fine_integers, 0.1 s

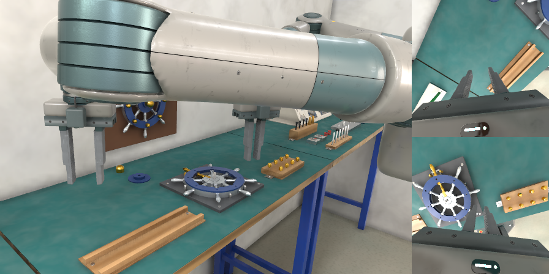R 465 55 864, 0 1 -100, -40 -92 -1, 20. L 575 514 893, 0 0 -100, -67 -74 0, 48. Base. Camera -37 809 1186, 65 -71 -29, -73 -68 4
46509,5456,86350,-30672,6408,-29,2028,57479,51365,89253,-29300,11317,-56,4804,0,0,0

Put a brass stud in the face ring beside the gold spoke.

43968,-875,85859,-30624,7026,56,2028,57499,51366,89250,-29292,11313,-53,4804,-16,-9,-1
